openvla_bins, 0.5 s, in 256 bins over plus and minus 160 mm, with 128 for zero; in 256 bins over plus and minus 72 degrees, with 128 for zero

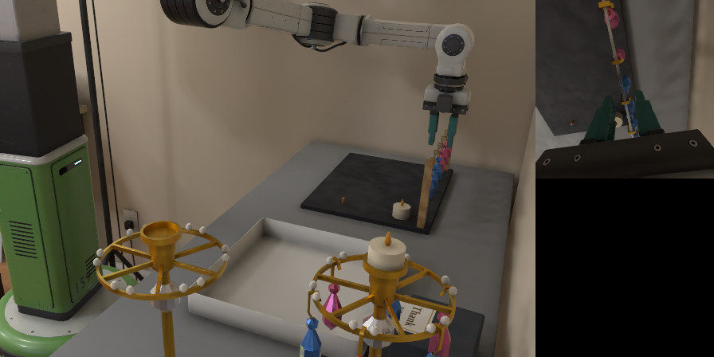R 405 -90 1263, -1 92 39, 91 17 -39, 30. Base. Camera 1367, 1 -92 -39

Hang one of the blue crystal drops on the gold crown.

128 128 128 128 128 128 66 128 128 128
